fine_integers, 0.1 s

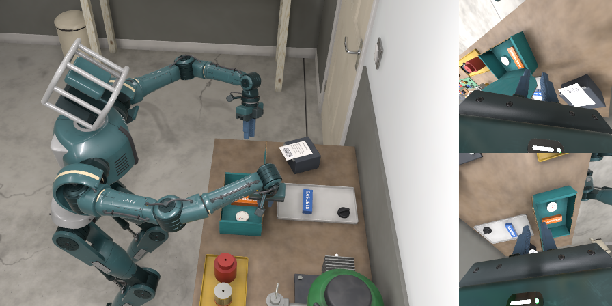R 614 -139 238, -1 29 -96, -100 -1 1, 23. L 543 222 189, 3 -41 -91, 60 74 -31, 22. Base. Camera 577 -1166 1547, -5 69 -73, 100 9 1
61396,-13900,23799,-20736,20643,3181,2258,54280,22175,18887,9094,27790,-5820,2213,0,0,0

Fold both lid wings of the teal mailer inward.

61410,-13914,23830,-20724,20644,3174,2258,55292,22436,19403,10919,26425,-6301,2063,-9,13,-1
